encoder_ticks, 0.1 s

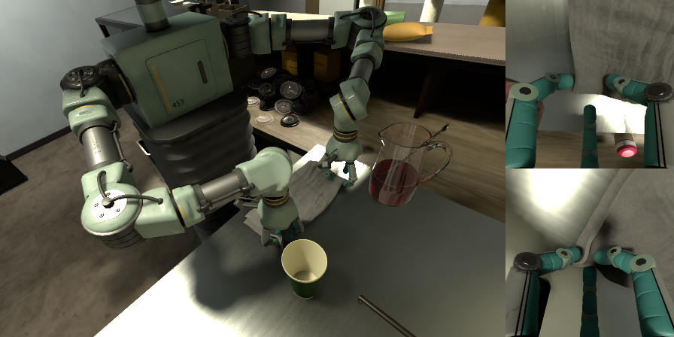R joints 76 15 -91 95 -137 105 129, 469 -13 940, 0 0 -100, -16 99 0, 18, tips 0 -22 145, 13 7 143, -13 8 144. L joints 87 50 -108 114 -125 86 -99, 435 254 940, 0 0 -100, -76 -65 0, 46, tips 0 31 147, 27 -16 146, -27 -16 147. Torso joints 464. Camera 769 -218 1519, -65 35 -68, 59 79 -15
2911,2221,1014,3133,487,3240,3512,18,0,-22,145,13,7,143,-13,8,144,3042,2620,818,3346,622,3029,926,46,0,31,147,27,-16,146,-27,-16,147,464

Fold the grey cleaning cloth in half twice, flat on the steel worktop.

2952,2225,1027,3167,511,3274,3509,23,0,-24,146,16,9,145,-16,10,146,3086,2626,833,3383,643,3075,950,46,0,31,147,27,-16,147,-27,-16,147,464
